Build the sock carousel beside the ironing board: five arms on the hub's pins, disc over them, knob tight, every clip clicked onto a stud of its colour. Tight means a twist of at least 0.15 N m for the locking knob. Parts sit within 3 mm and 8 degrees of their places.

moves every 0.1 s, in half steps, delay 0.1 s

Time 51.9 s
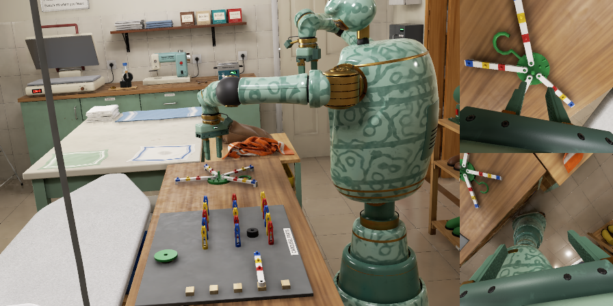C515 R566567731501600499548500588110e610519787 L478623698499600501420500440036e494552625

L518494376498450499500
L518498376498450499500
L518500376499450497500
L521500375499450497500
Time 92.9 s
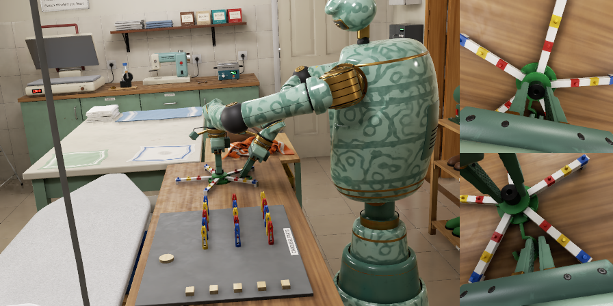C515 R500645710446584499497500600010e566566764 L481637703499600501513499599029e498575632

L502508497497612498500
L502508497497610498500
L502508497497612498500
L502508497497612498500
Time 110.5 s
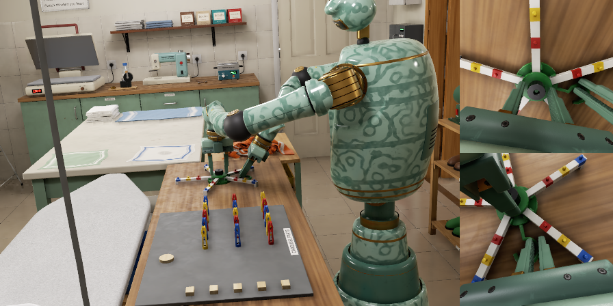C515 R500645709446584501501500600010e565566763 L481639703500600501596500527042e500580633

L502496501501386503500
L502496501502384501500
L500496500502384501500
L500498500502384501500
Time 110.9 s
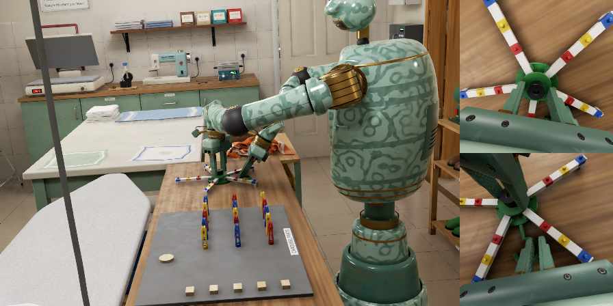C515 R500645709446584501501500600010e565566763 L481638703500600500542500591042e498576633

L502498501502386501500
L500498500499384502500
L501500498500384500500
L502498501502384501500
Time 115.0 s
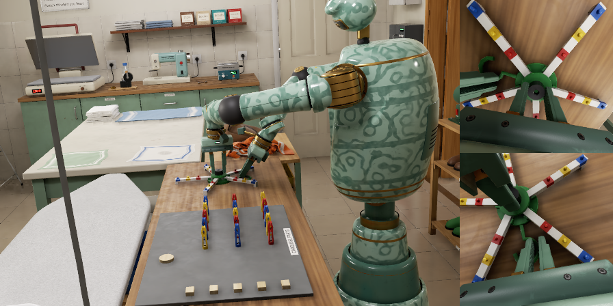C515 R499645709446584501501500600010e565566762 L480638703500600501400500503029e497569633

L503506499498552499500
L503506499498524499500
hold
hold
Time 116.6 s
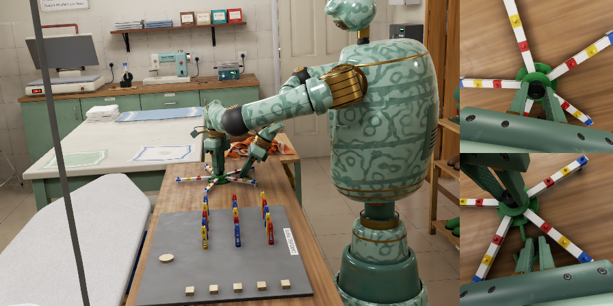C515 R499645709446584500501500600010e565566762 L481638703500600501551500586029e499577633

hold
hold
L501504498500504500513
hold
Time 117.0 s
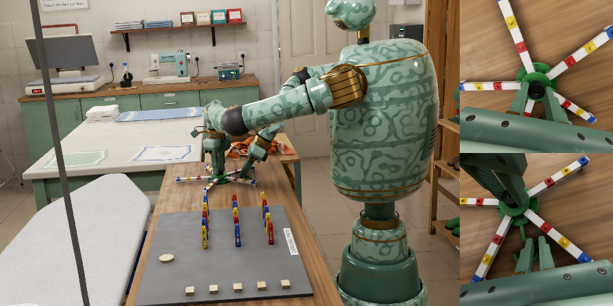C515 R499645709446584500501500600010e565566763 L481638703500600501553499585041e499577632

L501500498
hold
L500492500
L500484500
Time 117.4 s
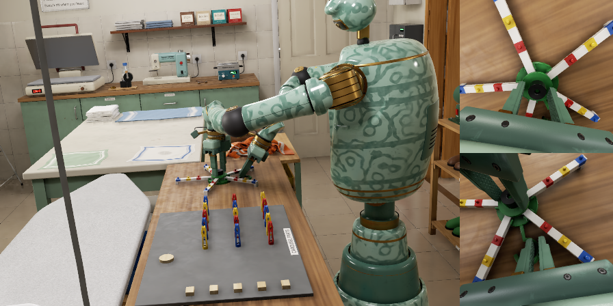C515 R499645709446584501501500600010e565566762 L481638703500600501554500584041e499577632

L501476503500490500500
L500472504500474500500
R501498498500500500497 L499474509500456500500
L496482514500436500500
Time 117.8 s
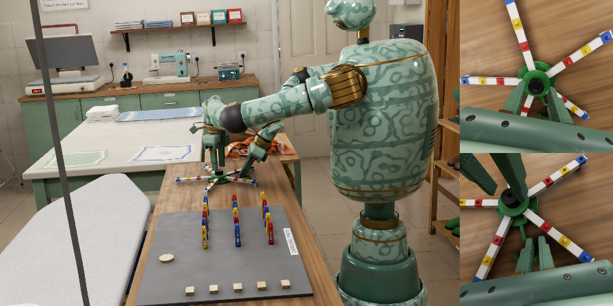C515 R499645709446584501501500600009e565566762 L480633704500600501537499593041e498573633

L495490518500424500500
L495492518499420502500e503476521
L496494517499418502500
L494496517502418501500
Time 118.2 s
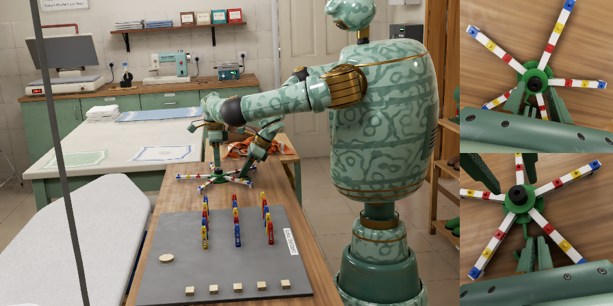C515 R499645709446584501501500600007e565566762 L479631708500600500478500598041e499569638

L494498517502420501500
R502500501500502500505 L494498517502420501500
L496500517502420501500
L496500517500420500500
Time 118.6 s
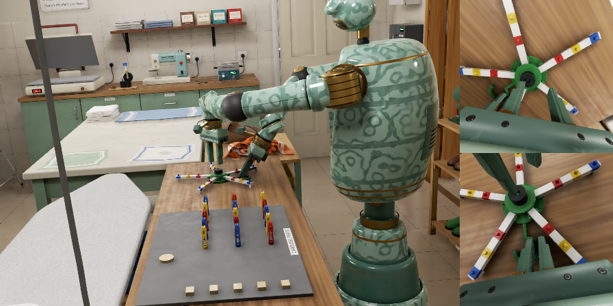C515 R499645709446584501502500600012e565566762 L478631712500600500425500567041e500567643

R500500500500500500497 L495500516500420500500
L495502518501420503500
L495504518501420503500
L495508516500424500500
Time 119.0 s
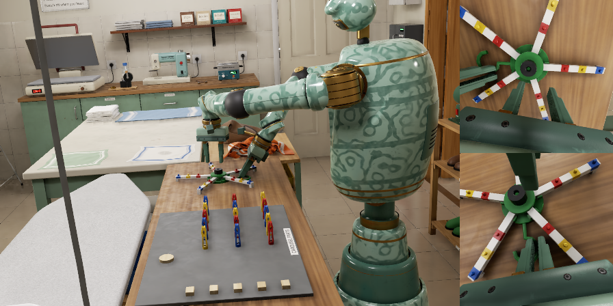C515 R499645709446584501502500600009e565566762 L476632716500600500401500512041e502566648

L496512514500432500500e514496526
L498516511502444501500
L498516506502462501500
L501518503500480500500
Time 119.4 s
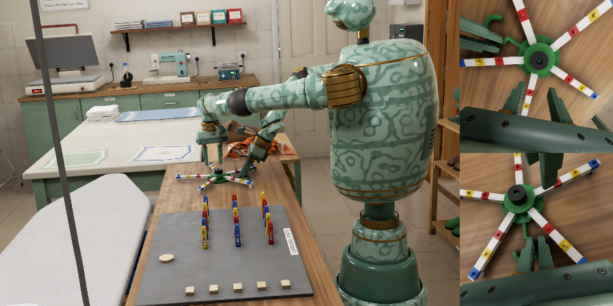C515 R499645709446584501502500600009e565566762 L475635718500600500405500470041e505567653

L499514502500492500500
hold
L502500501
hold
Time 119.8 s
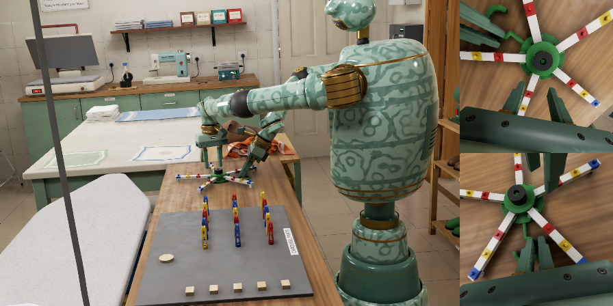C515 R499645709446584501502500600009e565566762 L475637718500600500406500466041e506568654

hold
L502502504499504502491
L505508508500508500500
L506516513500514500500
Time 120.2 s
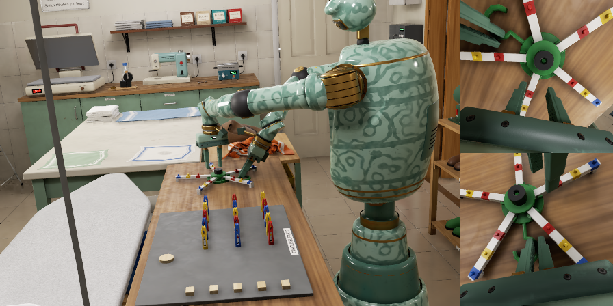C515 R499645709446584501502500600009e565566762 L476638719500600500405500469032e507568655

L505524518500516500500
L506526513500512500500
L502522504
L500514500
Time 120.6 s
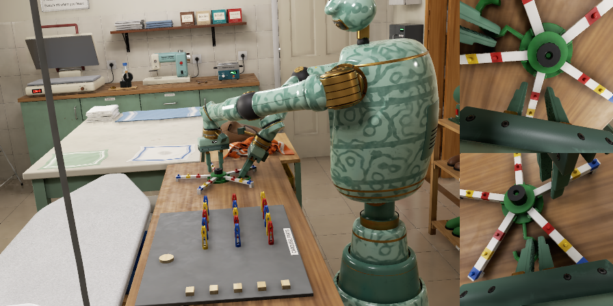C515 R499645709446584501502500600009e565566762 L476643722500600500403500477032e511572661

hold
hold
hold
L501498498500500500467
hold
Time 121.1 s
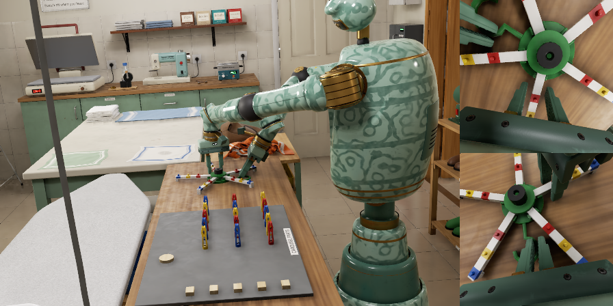C515 R499645709446584501502500600009e565566762 L476644722500600500403500477024e512572661

hold
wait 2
L502498501500504500500
L502498501500506500500
L503498499500506500500
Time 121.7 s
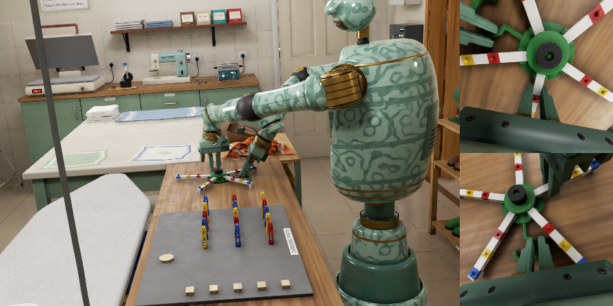C515 R499645709446584501502500600009e565566762 L476644722500600500402500478013e512572661

hold
hold
hold
L503500499500506500500
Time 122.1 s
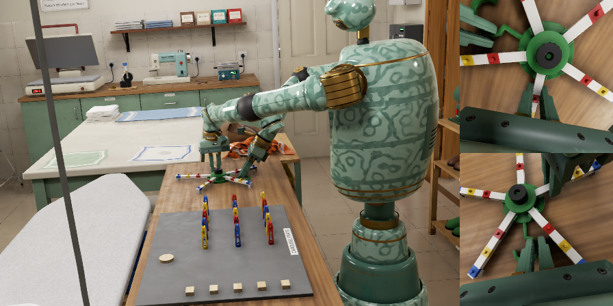C515 R499645709446584501501500600009e565566762 L477644722500600500402500480013e511572660

L506500499500510500500
L504498498500510500500
L504500498500508500500
hold
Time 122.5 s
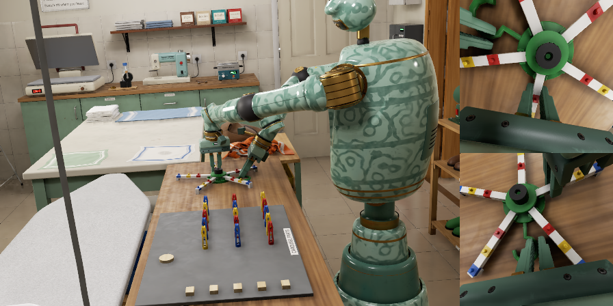C515 R499645709446584500501500600009e565566762 L477644722500600501401500485013e511572660

hold
L501500498498504499500
hold
hold
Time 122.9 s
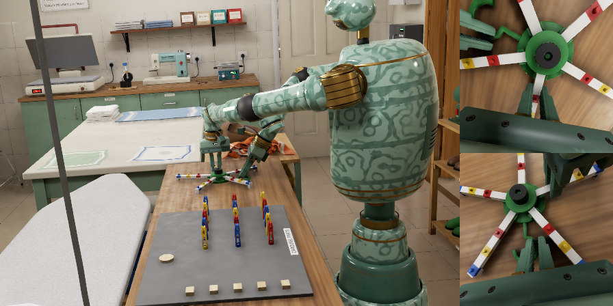C515 R499645709446584500501500600009e565566762 L477644723500600500401500486013e512572661

L499498497500498500500
L498498496500494500500
L497498498500490500500
L498498499500490500500
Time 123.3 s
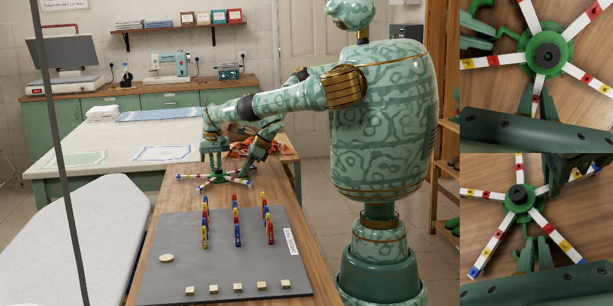C515 R499645709446584501502500600009e565566763 L477644722500600500402500482013e511572660

L500498500
hold
hold
L500498500500496500500
hold
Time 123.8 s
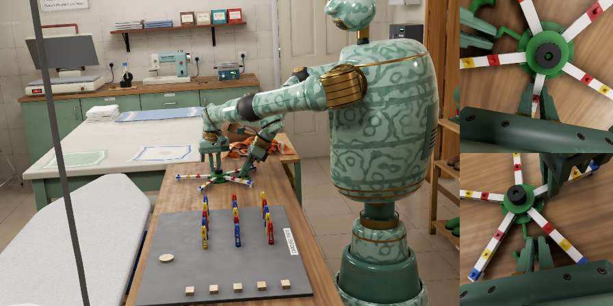C515 R499645710446584501502500600009e565566762 L476644722500600500402500479013e512572661

L500498500500494500500
hold
hold
R502498497499498502512 L500498500500496500514
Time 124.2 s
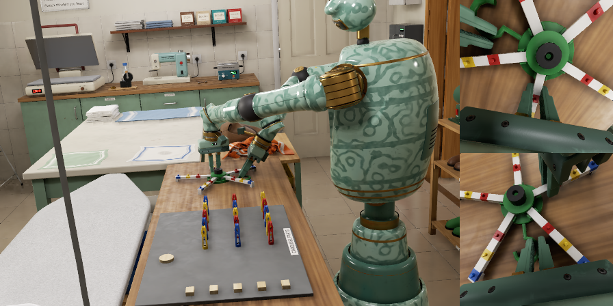C515 R499645710446584501502500600009e565566762 L476644722500600500403500478013e512572661

hold
R501500498500500500500
hold
L500498500
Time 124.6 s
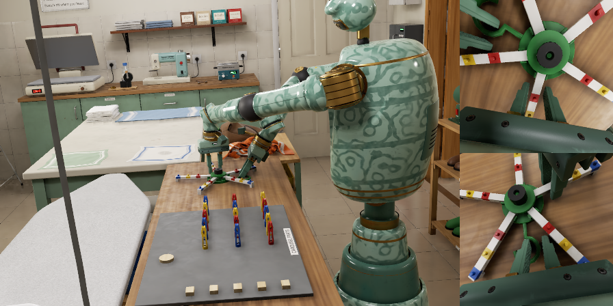C515 R499645709445584501501500600021e565566762 L476644722500600500403500476027e512572661

L500492500
R503496499 L502480501
R507490500 L503464499
R512480500 L501448498
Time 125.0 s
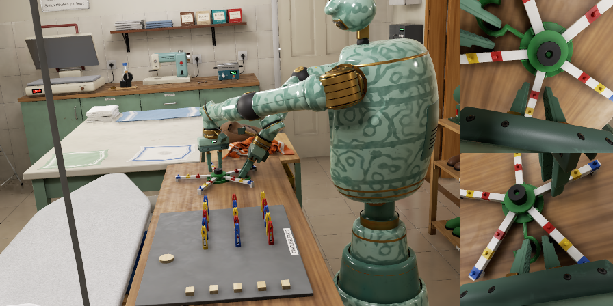C515 R500644709445584501501500600021e565566763 L476640722500600500403500476027e510570659

R523464498 L500432500e481458481
R534448498 L501426498
R546436503499502497500 L503432499500500500500
R554428509500506493500 L502444501
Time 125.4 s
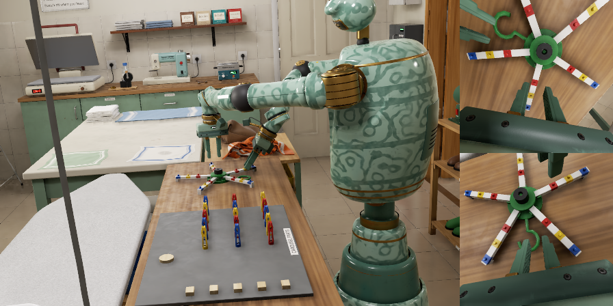C515 R507634709446584501502500600021e567558767 L476625722500600500403500476027e506562656

R560426515500510488500e523442527 L502462501
R565424518500512486500 L501476498
R570422521499514483500
R572420525499516480500
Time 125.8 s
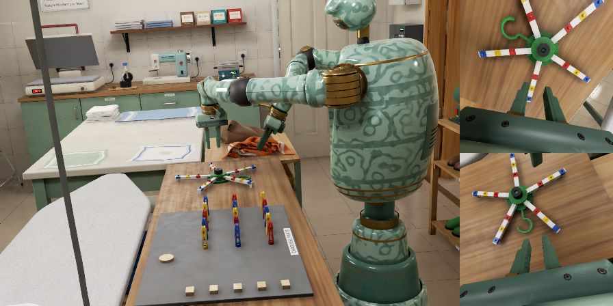C515 R521617713454589505510500599021e573544773 L476619722500600500403500476027e506558656

R575418527496518476500
R579414529495520475500
R582412532495520475500
R584412533496520473500
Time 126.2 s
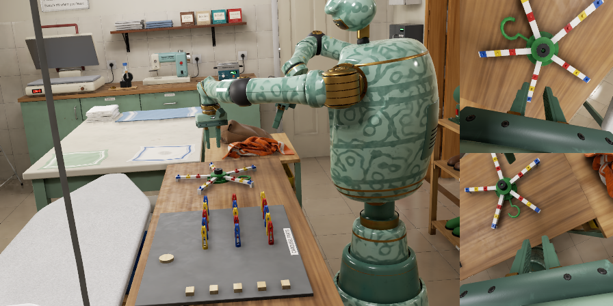C515 R537598720470595507524501597021e584531780 L476620722500600500403500476027e506559656

R585412531494522472500
R581412529493522474500 L500498500
R577416528492520476500
R572422525491518477500
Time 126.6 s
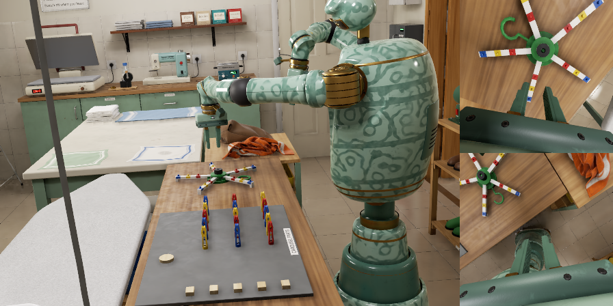C515 R554579727488599505539500592021e600522785 L476620722500600500403500476027e506559656

R559436519493516481500
R547450516495512485500
R531466511495508490500
R518478505497506493500
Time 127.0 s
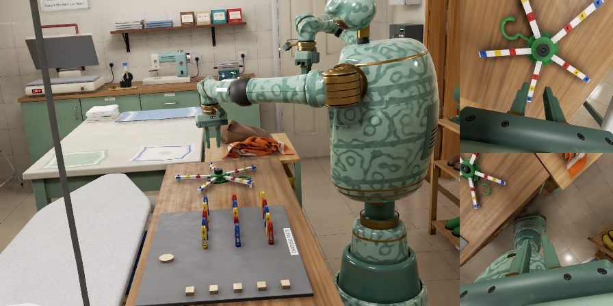C515 R565568730499600500547500588021e610519787 L476619722500600500403500476027e506559656

R509490501
R503496499
hold
hold
hold
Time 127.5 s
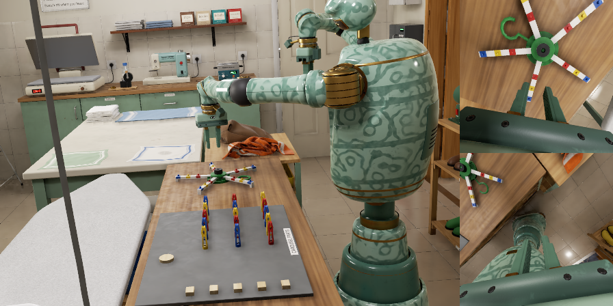C515 R566567731500600500548500588021e610519787 L476619722500600500403500476027e506559656

B503495501
B508487503
R501502506498500499500 B512478505
R500502507 B516470506
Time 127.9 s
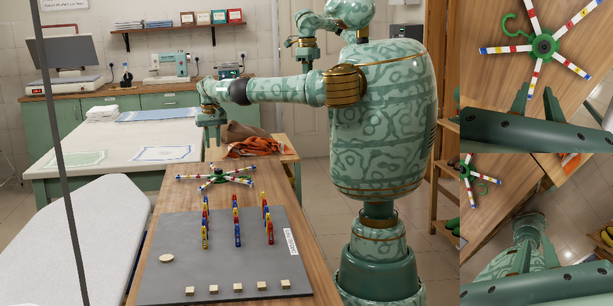C515 R565567736500600500548500588021e609519793 L475619727500600500403500475027e506558661

B520465508
B522462509
B523461509
B522462508
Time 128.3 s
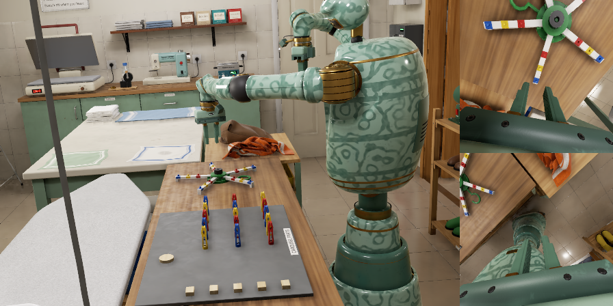C515 R562567754501600500545500589021e605519812 L473619742500600500404500473027e505559677

B519466507
B515472506
B511480504
B506489502
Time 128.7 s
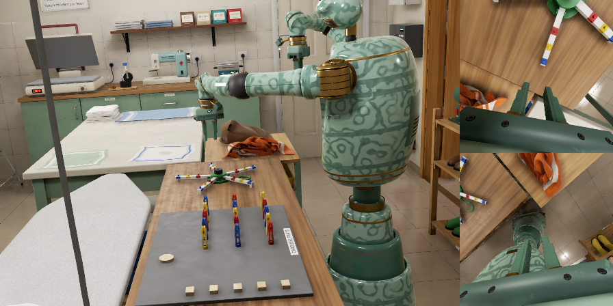C515 R561567768501600499544500590021e602519825 L472620754500600500404500471027e505559689

hold
hold
hold
hold
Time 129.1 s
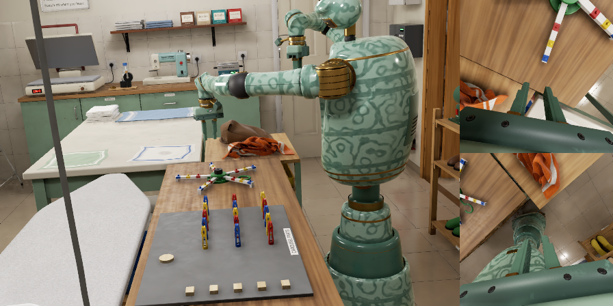C515 R561567768501600500544500590021e602519827 L472619755500600500404500471027e505558690

hold
L499498490500500500506
L500498474500502500500
L502498453
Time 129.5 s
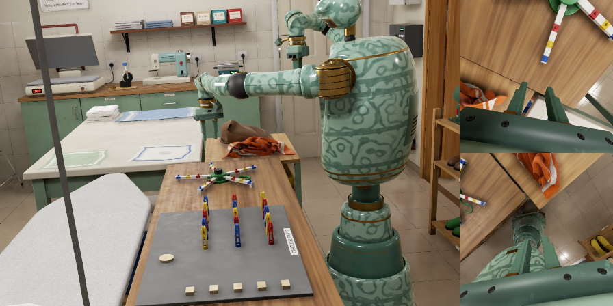C515 R561567768501600500544500590021e602519827 L472619752500600500404500472033e503558687

L500500433500504500500
L498500411500506500500
L499498392500506500500
L499498380499506497500
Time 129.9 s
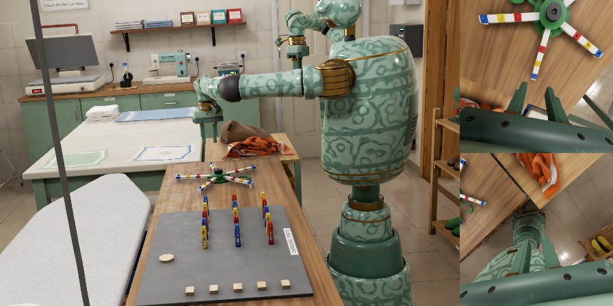C515 R560567768501600500544500590021e602519827 L472619734499600500403499475033e495558665

L501498374499506497500
L501500374498508499500
L499500376498508499500
L501500374498506499500
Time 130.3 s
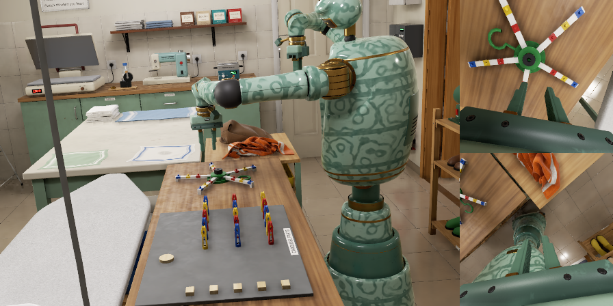C515 R560567768501600500544500590021e602519827 L472619707499600501402499480033e495557638

L501500374499506497500
L501500374499508497500
L501498374498508499500
L502498372498508499500
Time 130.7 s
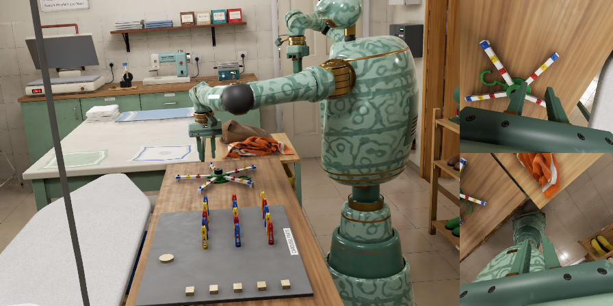C515 R560567768501600500544500590021e602519827 L472619680499600501401500486033e503558614

L502500372498508499500
L501500374498506499500
L499500376498506499500
L501500374498508499500
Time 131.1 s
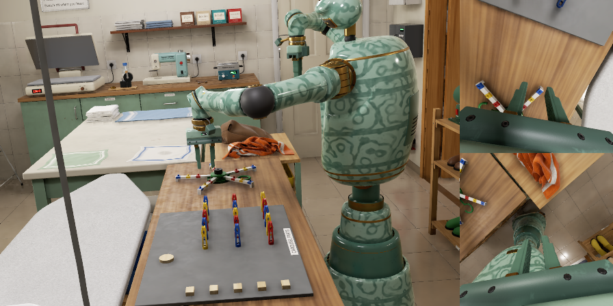C515 R561567768501600500544500590021e602519827 L472619652500600501400500491033e517557595

L502502375498508499500
L501506381498506499500
L500510393498504499500
L500514415500504500500
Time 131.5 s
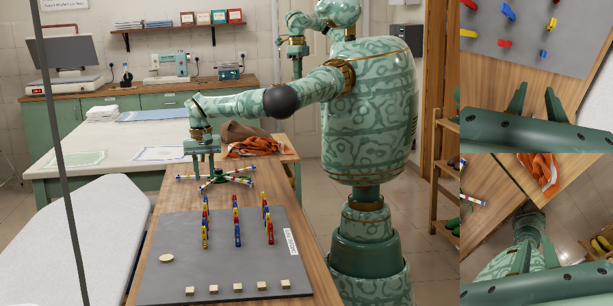C515 R561567768501600500544500590021e602519826 L472621627500600500400500496033e530555585

L500520433500504500500
L500520460
L502518482
hold
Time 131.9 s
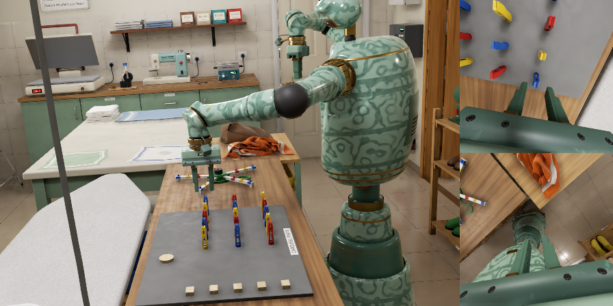C515 R561567768501600500544500590021e602519826 L472625617500600501400500498033e534555583

L500502500
hold
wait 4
L501498503
hold
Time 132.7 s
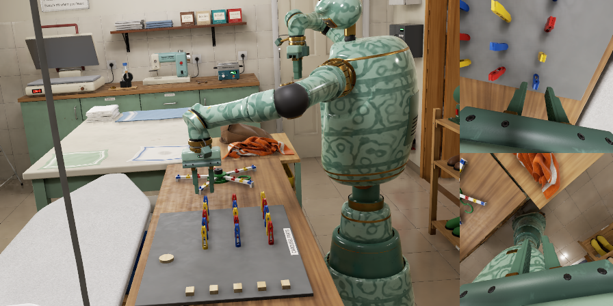C515 R561567768501600500544500590021e602519826 L472626617500600500400500498033e534555583

hold
hold
L500512500
L502526501
L502540501498498499500
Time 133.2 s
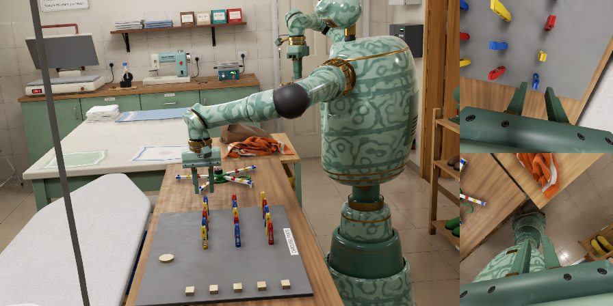C515 R561567768501600500544500590021e602519826 L472627618500600500400500498033e533555583

L502546501
L502540501
L501526498
L501512498
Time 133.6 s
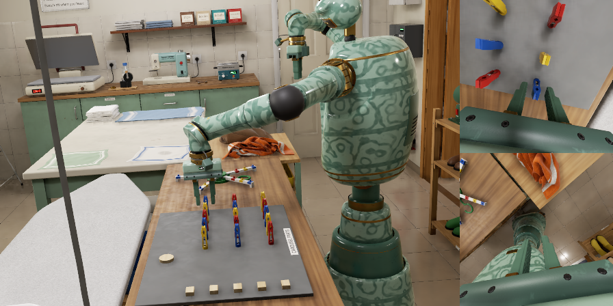C515 R560567768501600500544500590021e602519826 L472636618501600500400501497033e531557584

hold
hold
L500500500499500502467
hold
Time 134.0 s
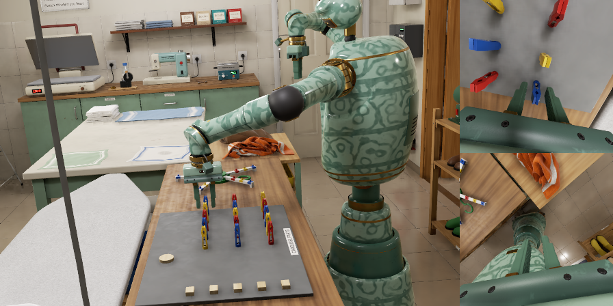C515 R561567768501600500544500590021e602519826 L472637618500600500400500497028e531557584

hold
hold
L502498501
L502490501
L501480503
